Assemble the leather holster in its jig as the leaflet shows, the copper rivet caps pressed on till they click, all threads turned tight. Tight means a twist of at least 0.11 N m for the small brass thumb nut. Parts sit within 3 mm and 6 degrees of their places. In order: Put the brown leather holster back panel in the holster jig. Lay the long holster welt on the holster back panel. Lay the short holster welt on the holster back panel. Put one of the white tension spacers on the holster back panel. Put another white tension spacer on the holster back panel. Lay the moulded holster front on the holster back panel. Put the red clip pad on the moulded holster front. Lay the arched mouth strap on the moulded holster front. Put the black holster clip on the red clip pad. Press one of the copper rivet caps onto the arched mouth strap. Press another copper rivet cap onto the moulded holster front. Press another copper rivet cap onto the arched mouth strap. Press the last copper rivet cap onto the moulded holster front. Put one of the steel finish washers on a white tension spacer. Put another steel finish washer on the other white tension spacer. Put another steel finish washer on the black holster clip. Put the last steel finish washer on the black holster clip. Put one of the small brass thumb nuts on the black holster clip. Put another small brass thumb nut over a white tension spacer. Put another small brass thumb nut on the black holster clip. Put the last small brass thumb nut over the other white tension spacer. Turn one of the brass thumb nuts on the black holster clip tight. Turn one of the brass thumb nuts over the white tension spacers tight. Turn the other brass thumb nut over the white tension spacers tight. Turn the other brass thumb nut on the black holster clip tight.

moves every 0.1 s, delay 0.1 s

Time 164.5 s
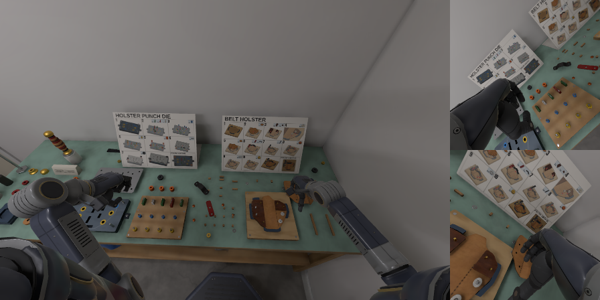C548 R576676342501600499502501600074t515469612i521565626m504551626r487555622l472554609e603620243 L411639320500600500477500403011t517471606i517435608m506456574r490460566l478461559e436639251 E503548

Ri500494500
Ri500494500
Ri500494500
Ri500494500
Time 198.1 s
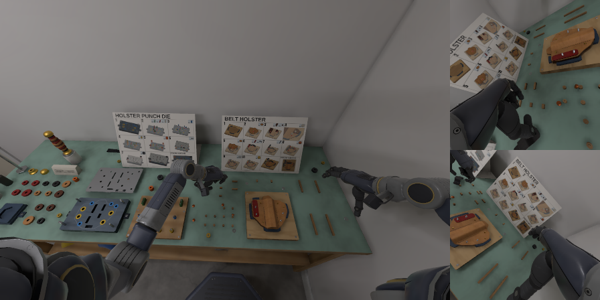C548 R598639322500600500471500596096t515472614i522621614m504622616r488622612l472615594e625567225 L485677352500600500418500442021t516479607i517428608m506456574r490459566l479460559e434635269 E503548

L460498517500486501500
L469498513500489500500
L479498508500492500500
L489499504
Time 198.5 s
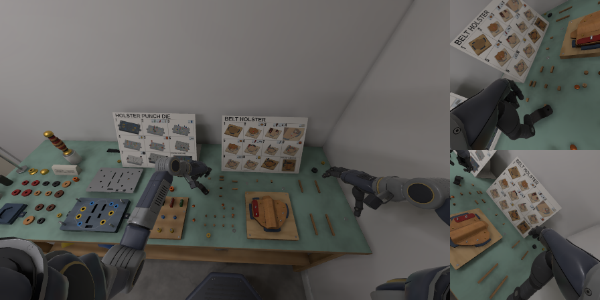C548 R598639322500600500471500596096t515472614i522621614m504622616r488622612l472615594e625567224 L470676358500600500431500427021t516479607i517428608m506456574r490459566l479460559e432635267 E503548

hold
hold
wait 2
L498510499
L498522499
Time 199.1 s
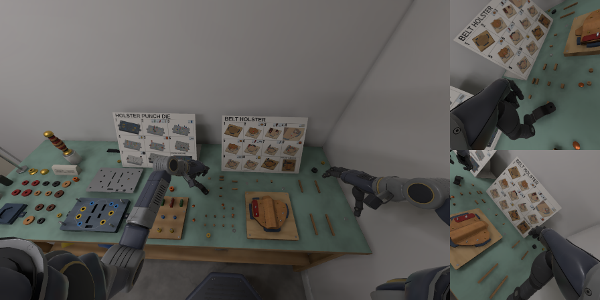C548 R598639322500600500471500596096t515472614i522621614m504622616r488622612l472615594e625567225 L468676359500600500433500426021t516479607i517428608m506456574r490459566l479460559e432635268 E503548

L498528499
L498529499
L499525499
L499518499501500500500
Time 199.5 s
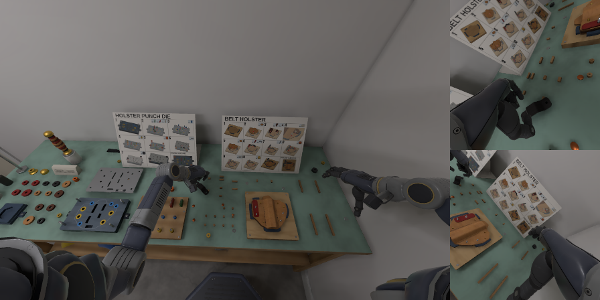C548 R598639322500600500471500596096t515472614i522621614m504622616r488622612l472615594e625567225 L468687359500600499433499426021t516479607i517428608m506456574r490459566l479460559e433636267 E503548

L499512499
L499507499
L499503499
hold
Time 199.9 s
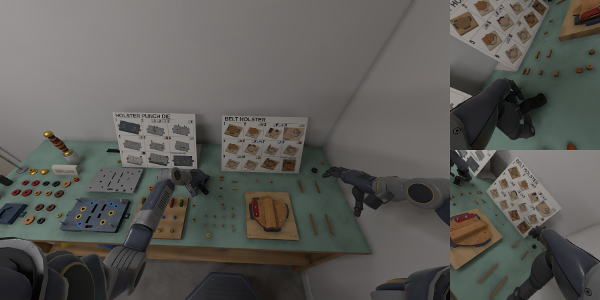C548 R598639322500600500471500596096t515472614i522621614m504622616r488622612l472615594e625567225 L468694359500600500433500426021t516479607i517428608m506456574r490459566l479460559e433636267 E503548

hold
Lt501496500i501504500
Lt501495500i501505500
Li501505500
Lt500497500i500505500
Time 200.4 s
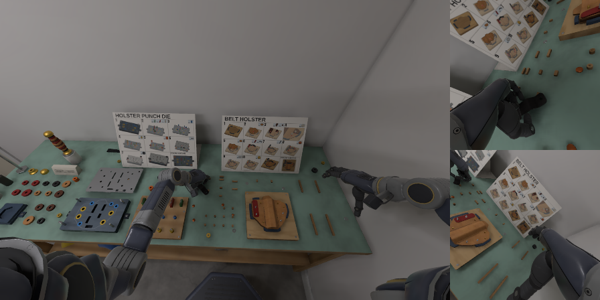C548 R598639322500600500471500596096t515472614i522621614m504622616r488622612l472615594e625567225 L468694359500600500433500426017t517476607i517431608m506456574r490459566l479460559e433636266 E503548

Li500505500
Lt500498500i500505500
Lt500500499i500502499r500500499
Lt500498498i501503498m500500497r500500497l500500498
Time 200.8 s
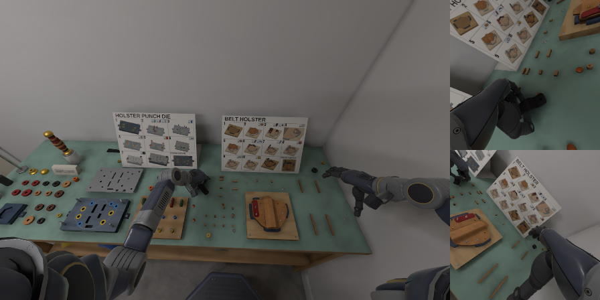C548 R598639322500600500471500596096t515472614i522621614m504622616r488622612l472615594e625567225 L468694359500600500433500426013t517474607i517436608m506456574r490459566l479460559e433636266 E503548

Lt500497498
Lt501495498i501505498m500500497r500500497l501500497
Lm500500497r500500497
Li501506498m500500497l501499498
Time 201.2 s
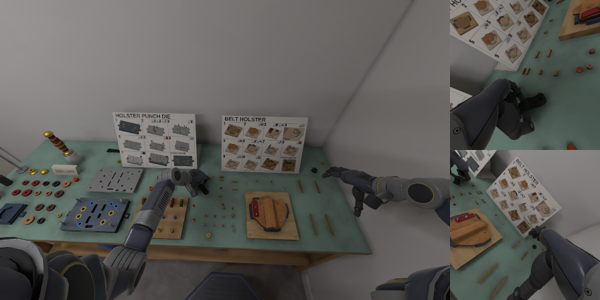C548 R598639322500600500471500596096t515472614i522621614m504622616r488622612l472615594e625567225 L468694359500600500433500426011t517472606i518436608m506456571r490459563l479460557e433636266 E503548

Lt500497499m500500497r500500497l500500498
L499496499t500497500i501504499m500500497l500500498
L499492499i500503500m500500497r500499497l500500498
L499490499t500497500i500503500m500500497r500499497l500499498
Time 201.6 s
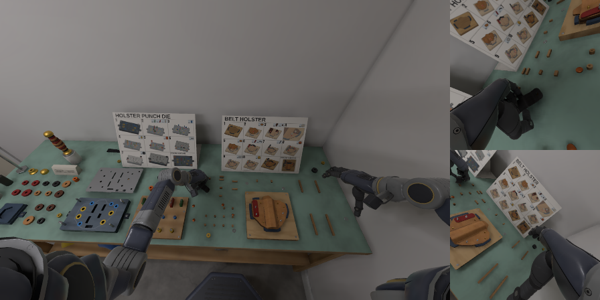C548 R598639322500600500471500596096t515472614i522621614m504622616r488622612l472615594e625567225 L468693359500600500433500426005t518469605i519442606m506456567r490460560l479460554e433636266 E503548

L500488499t500497500i500503500m500500497l500499498
L500479499t500497499i500503499m500499498r500499498
L499471499t500496499i500503499l500499499
L499469500i501504499m500499499r500499499
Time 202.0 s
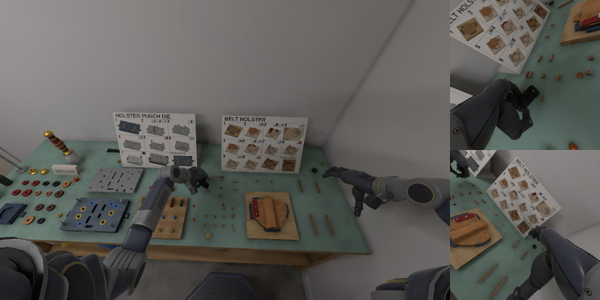C548 R598639322500600500471500596096t515472614i522621614m504622616r488622612l472615594e625567225 L468687359500600500433500426001t518466605i519445606m507456563r490459557l478459552e433636266 E503548

L499472500r500499499
L499483499t500496499
Li500504499
L499499499t500495498
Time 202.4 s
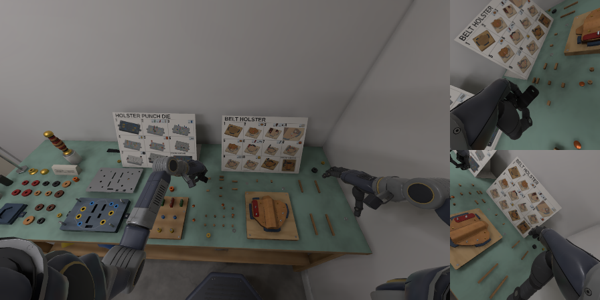C548 R598639322500600500471500596096t515472614i522621614m504622616r488622612l472615594e625567225 L468676359500600500433500426000t518465606i519446607m507455563r490457556l478458551e433636267 E503548

hold
Lt500496499
Lt500499500i500501500
Lt500501500i500499500
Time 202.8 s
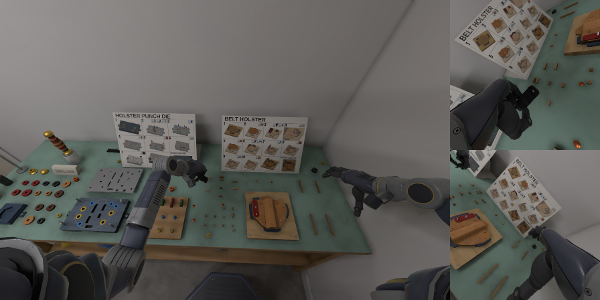C548 R598639322500600500471500596096t515472614i522621614m504622616r488622612l472615594e625567225 L468676359500600500433500426000t518465606i519446607m507455562r490457556l478458551e433636267 E503548

Lt500503500i500498499
Lt500504500i499496499
Lt500504500i499496500
Lt499510501i498486500m500501505r500500503l501502502
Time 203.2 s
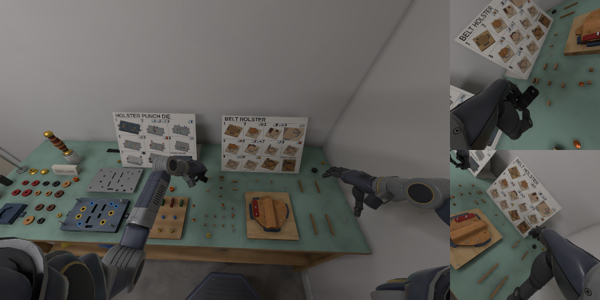C548 R598639322500600500471500596096t515472614i522621614m504622616r488622612l472615594e625567225 L468676359500600500433500426003t517468606i519444607m507455562r490457556l478458551e432636267 E503548

Lt499509499i498486500m500502507r500501504l500501503
Lt500507500m500501508r500502507l500502506
Lt500503500m500500506r500501504l500500504
Lm500500504r500499503l500500502
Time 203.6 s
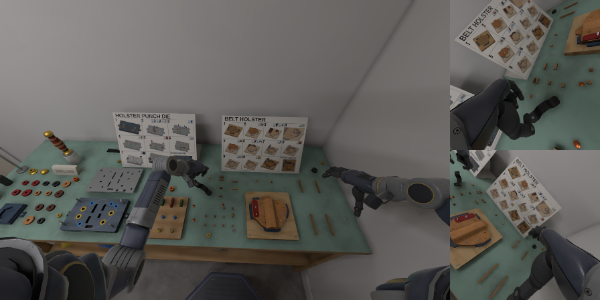C548 R598639322500600500471500596096t515472614i522621614m504622616r488622612l472615594e625567225 L468676359500600500433500426020t517478606i517429607m507457569r490459560l478460555e432636267 E503548

Li500499500m500500503r500500502l501500502
Ll500500502
hold
Lr500501502l500500501
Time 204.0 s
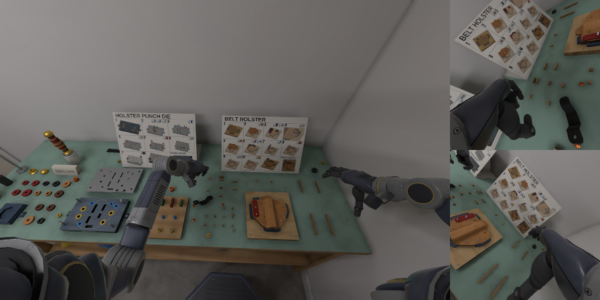C548 R598639322500600500471500596096t515472614i522621614m504622616r488622612l472615594e625567225 L468676359500600500433500426021t517479607i517428607m507457574r490459564l478460558e432636267 E503548

hold
Ll501501501
hold
hold
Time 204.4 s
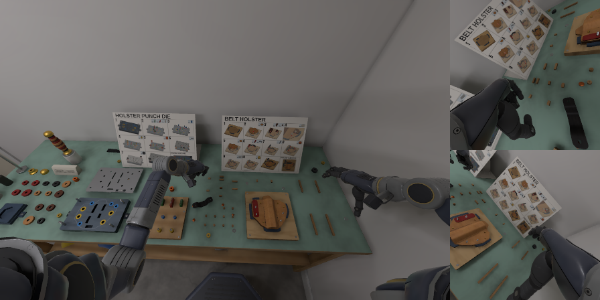C548 R598639322500600500471500596096t515472614i522621614m504622616r488622612l472615594e625567225 L468676359500600500433500426022t517479607i517427607m507457574r490460566l478460559e432636267 E503548

L503500491500487500500
L507500484500475500500
L508499481500471500500
L508499481500470500500
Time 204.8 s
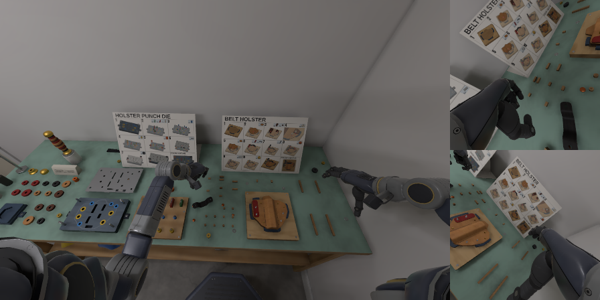C548 R598639322500600500471500596096t515472614i522621614m504622616r488622612l472615594e625567224 L470676356500600500448500415022t517479607i517427607m507457574r490460566l479461560e436638261 E503548

L508500481500470500500
L508500482500470500500
L508500482500470500500
L507499482500470500500
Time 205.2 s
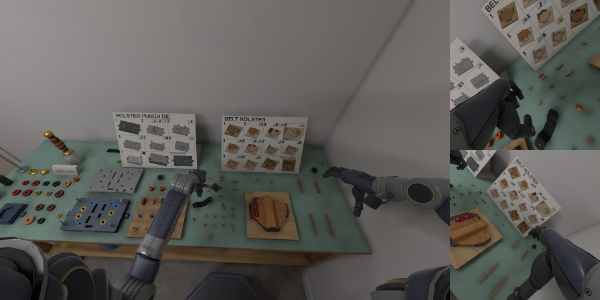C548 R598639322500600500471500596096t515472614i522621614m504622616r488622612l472615594e625567225 L473676348500600500491500400022t517479607i517427607m507457574r490460566l479461560e442640251 E503548

L507499482500470501500
L507500484500473501500
L503500491500484500500
L500500497500495500500
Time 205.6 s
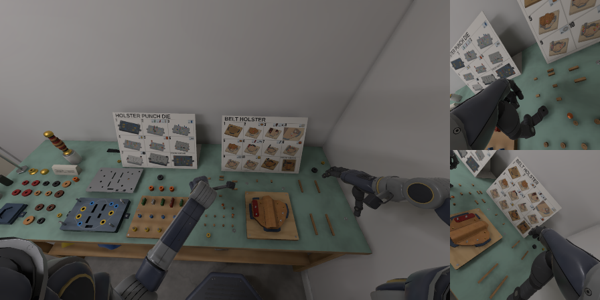C548 R598639322500600500471500596096t515472614i522621614m504622616r488622612l472615594e625567225 L477676341500600500535500406022t517479607i517427607m507457574r490460566l479461560e443640251 E503548

L499500499500499500500
hold
hold
L502510500
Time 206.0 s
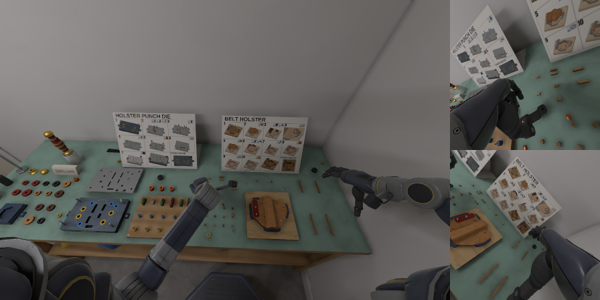C548 R598639322500600500471500596096t515472614i522621614m504622616r488622612l472615594e625567225 L477676340500600500539501408022t517479607i517427607m507457574r490460566l479461560e443640251 E503548

L504522502500499500500
L504528502
L503529501
L502525500
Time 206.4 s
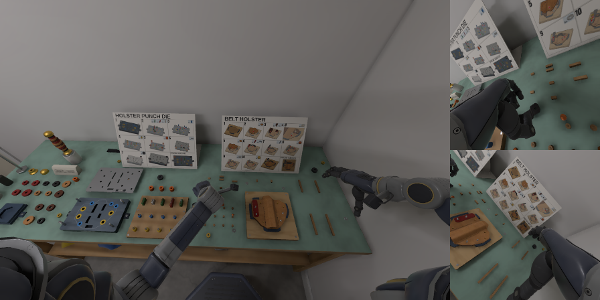C548 R598639322500600500471500596096t515472614i522621614m504622616r488622612l472615594e625567225 L479686341499600500540500408022t517479607i517427607m507457574r490460566l479461560e443639253 E503548

L500518499
L499512499
L499508499
L499504499
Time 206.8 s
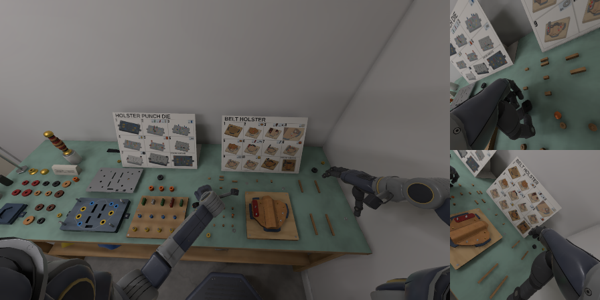C548 R598639322500600500471500596096t515472614i522621614m504622616r488622612l472615594e625567225 L479693341500600500540500408022t517479607i517427607m507457574r490460566l479461560e443639253 E503548

hold
hold
Lt500496500i500504500
Lt500495500i500505500
hold
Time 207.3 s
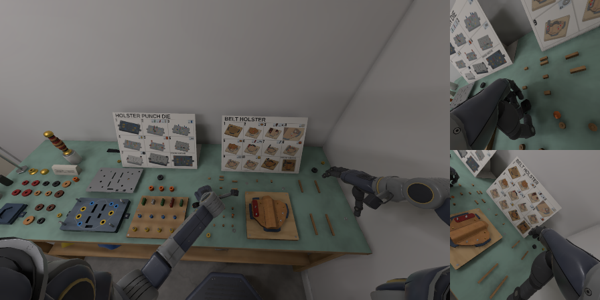C548 R598639322500600500471500596096t515472614i522621614m504622616r488622612l472615594e625567225 L479694341500600500540500408021t517478607i517428607m507457574r490460566l479461560e443639253 E503548

Li501505500
Lt501498500i501505500
Li501505500
Li500502500
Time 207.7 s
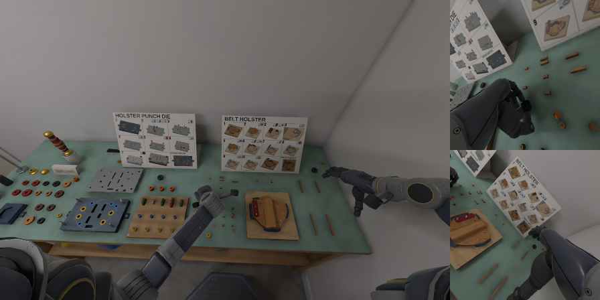C548 R598639322500600500471500596096t515472614i522621614m504622616r488622612l472615594e625567225 L479694341500600500540500408013t517474607i518435608m507457574r490460566l479461560e443639253 E503548

Lt500499499i500501499r500500499l500500499
Lt499497498i500502498m500500497r500500497l500500498
Lt500495498i501505498l501500497
Lm500500497r500500497
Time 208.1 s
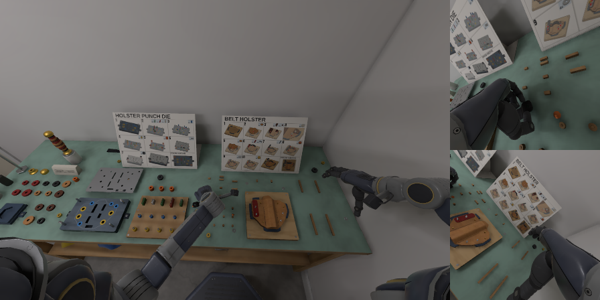C548 R598639322500600500471500596096t515472614i522621614m504622616r488622612l472615594e625567225 L479694341500600500540500408011t517473606i518436607m507456573r490460565l479461559e443639253 E503548

Li501506498m500500497r500500497l501499497
L499499499m500500497r500500497
L499495499m500500497r500500497l500500498
L499492499m500500497r500500497l500500498
